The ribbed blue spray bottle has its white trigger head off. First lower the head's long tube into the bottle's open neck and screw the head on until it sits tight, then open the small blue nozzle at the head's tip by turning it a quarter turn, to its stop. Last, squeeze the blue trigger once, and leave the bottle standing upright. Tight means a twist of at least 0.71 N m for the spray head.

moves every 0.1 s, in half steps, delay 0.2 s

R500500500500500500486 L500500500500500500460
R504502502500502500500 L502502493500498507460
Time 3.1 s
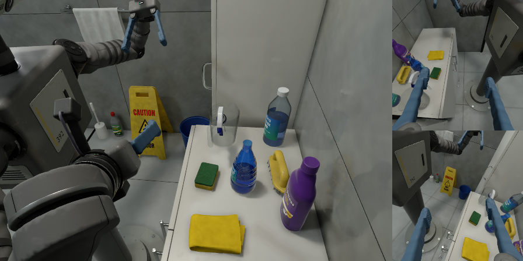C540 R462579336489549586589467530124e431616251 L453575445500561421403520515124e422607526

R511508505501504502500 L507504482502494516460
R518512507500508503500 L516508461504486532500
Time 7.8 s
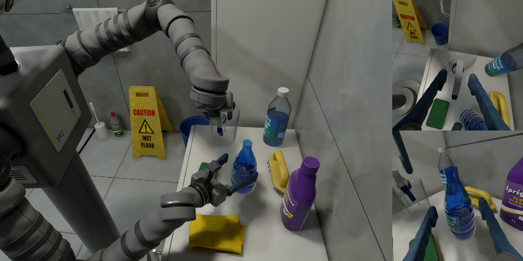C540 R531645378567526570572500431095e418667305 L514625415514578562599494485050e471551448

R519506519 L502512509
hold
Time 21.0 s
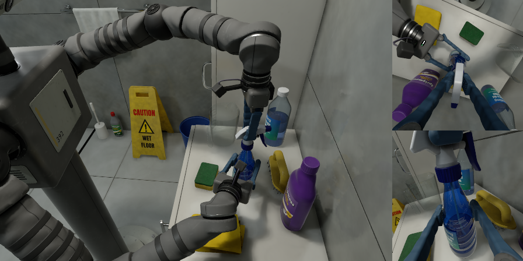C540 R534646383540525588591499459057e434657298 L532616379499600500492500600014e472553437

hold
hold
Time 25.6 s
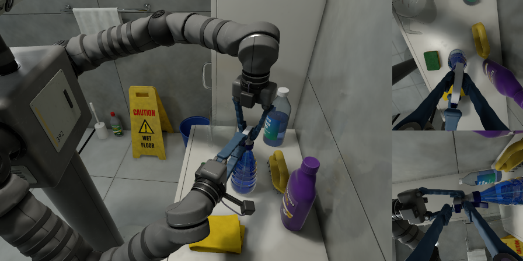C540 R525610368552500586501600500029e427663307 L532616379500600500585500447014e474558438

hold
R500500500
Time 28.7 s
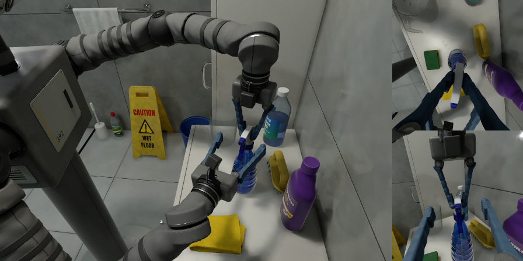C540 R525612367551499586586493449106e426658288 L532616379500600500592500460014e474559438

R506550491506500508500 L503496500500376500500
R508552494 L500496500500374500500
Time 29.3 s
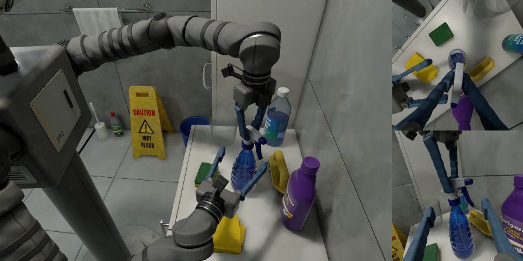C540 R528624367551499586586500449106e422661291 L532616379500600501574499568014e474561438

R539498566 L500500500
R535500558
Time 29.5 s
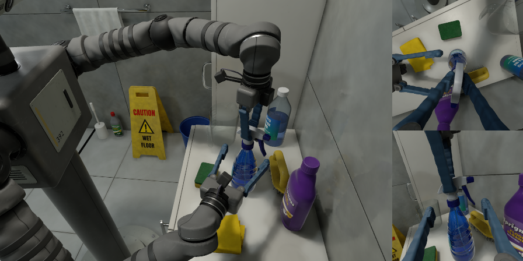C540 R531624372551499586586500449106e425661295 L533616379500600501555499583014e475562437

R525500541
R514500522
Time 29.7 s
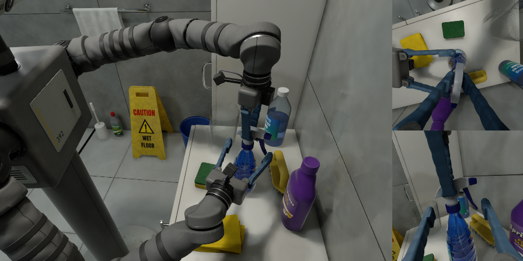C540 R535624378551499586586500449106e429660299 L532616379500600501553500585014e475563438

hold
hold
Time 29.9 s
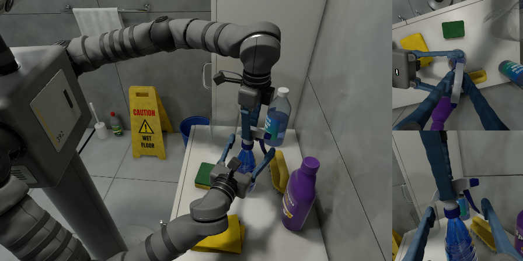C540 R536624380551499586586500449106e431660300 L532616379500600500553500585014e475563438

hold
R499500498500500500460
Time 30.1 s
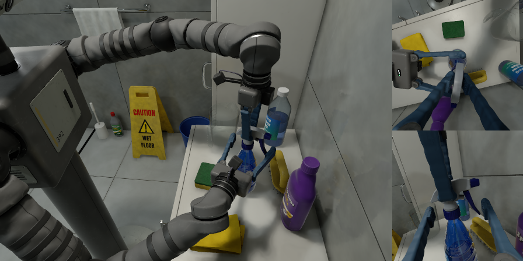C540 R536624380551499586586500449106e431660301 L532616379500600501553500585014e475563438

R499500498500500500460
R500500500500500500460
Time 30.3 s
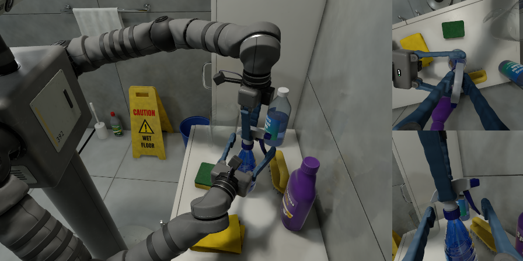C540 R536624380551499586586500449106e431660300 L532616379500600501553500585014e475563438

hold
R498498501500500500460
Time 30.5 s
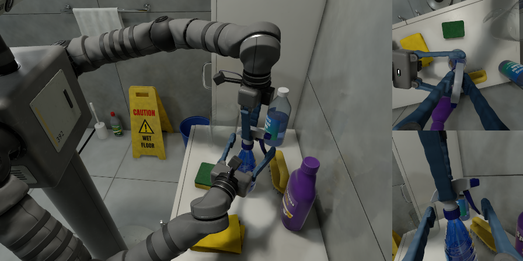C540 R537624380552499586586500448088e431660300 L532616379500600501553500585014e475563438

R497496502500500500481
hold
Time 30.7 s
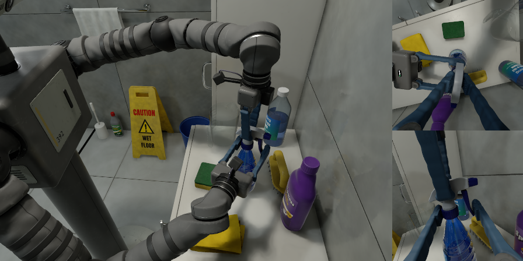C540 R536625381551499586586501449054e431660300 L532616379500600500554500584014e475563438

hold
R499496498500500500494
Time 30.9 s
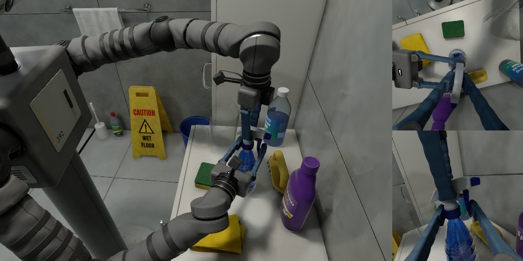C540 R536625380551499586586501449053e431660300 L532615379500600500554500584014e475563438

hold
hold
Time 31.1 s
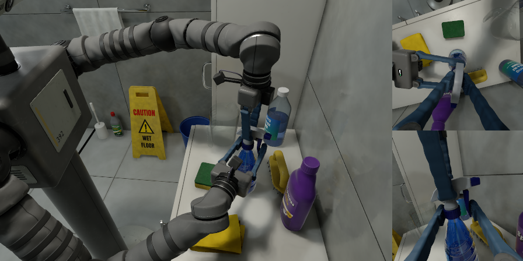C540 R536625380551500586586500449052e431660300 L532615379500600500554500584014e475563438

R499496498500502500540
R500496497500502500540
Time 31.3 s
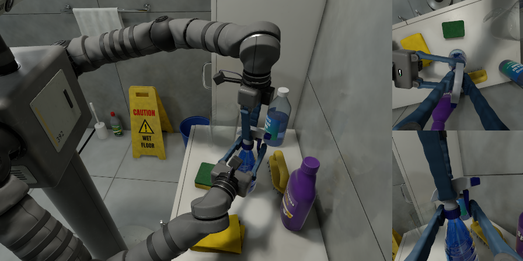C540 R536625380551500586586501449052e431659300 L532615379500600500553500585014e475563438

R500496497502502499540
R502498499502502499540
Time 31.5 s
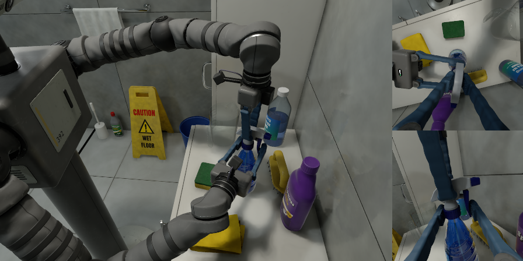C540 R536625380551500586586501449052e431660300 L532615379500600500554500584014e475563438

R499498498500502500540
R497500502500500500536
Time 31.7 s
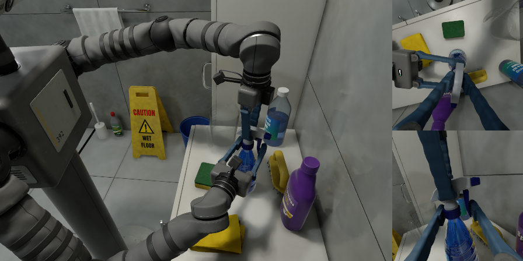C540 R537624380552499586586500448070e431660300 L532616379499600501553500585014e475563438

R498504501
hold
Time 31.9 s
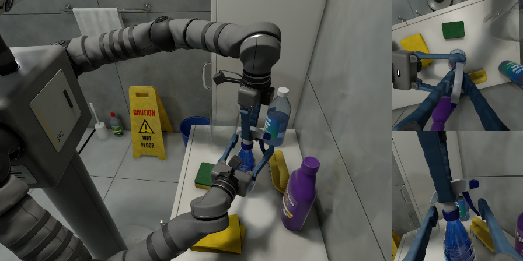C540 R536624380552499586586500448093e431660300 L532616379500600501553500585014e475563438

hold
hold
